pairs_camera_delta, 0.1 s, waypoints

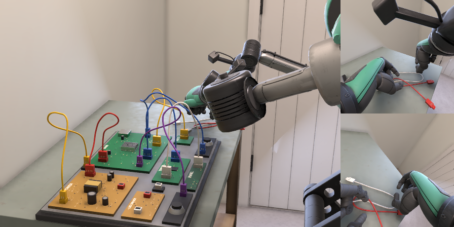R 150 -19 1536, -17 94 28, -27 -32 91, 4, tips 17 33 106, 18 61 108, 7 43 74, -10 40 66, -21 39 60. L 109 -2 1453, 26 63 73, 69 41 -60, 9, tips 15 -29 125, 15 -64 126, 7 -43 75, -10 -40 66, -21 -39 59. Base. Camera 514, 0 -95 -32

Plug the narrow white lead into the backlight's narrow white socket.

R: position x=+0 y=+0 z=+0 rotation rx=-0.4 ry=-0.7 rz=-0.1 grip=-1 thumb thumb_x=+0 thumb_y=+0 thumb_z=+0 index index_x=+0 index_y=+1 index_z=+0 middle middle_x=-1 middle_y=+0 middle_z=-1 ring ring_x=-1 ring_y=+0 ring_z=+0 little little_x=+0 little_y=+0 little_z=+0 | L: position x=-1 y=+5 z=+2 grip=-9 thumb thumb_x=+0 thumb_y=-7 thumb_z=+0 index index_x=+0 index_y=+6 index_z=+0 middle middle_x=+0 middle_y=+0 middle_z=+0 ring ring_x=+0 ring_y=+0 ring_z=+0 little little_x=+0 little_y=+0 little_z=+0 | base forward=+0 left=+0 turn_left=+0.0
